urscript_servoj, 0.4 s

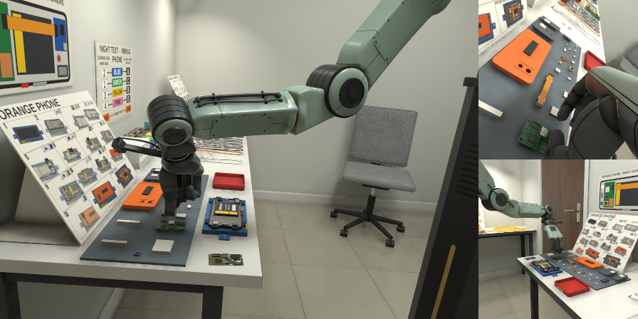R joints -81 32 54 -33 -102 115, 278 519 45, 0 0 -100, 81 -59 0, 6, tips 23 38 129, 24 74 130, 8 53 90, -14 48 80. Torso joints 700. Base. Camera -387 771 376, 82 -50 -27, -50 -86 8
servoj([-1.4210, 0.5519, 0.9387, -0.5823, -1.7855, 2.0063])
rq_move(241)
set_thumb([0.023, 0.038, 0.129])
set_index([0.024, 0.074, 0.130])
set_middle([0.008, 0.053, 0.090])
set_ring([-0.014, 0.048, 0.080])
set_torso([0.700])
set_base([0.000, 0.000, 0.0000])

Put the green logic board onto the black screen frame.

servoj([-1.4203, 0.5587, 0.9246, -0.5782, -1.7843, 2.0188])
rq_move(246)
set_thumb([0.023, 0.041, 0.128])
set_index([0.024, 0.073, 0.130])
set_middle([0.008, 0.053, 0.089])
set_base([0.000, 0.000, 0.0002])
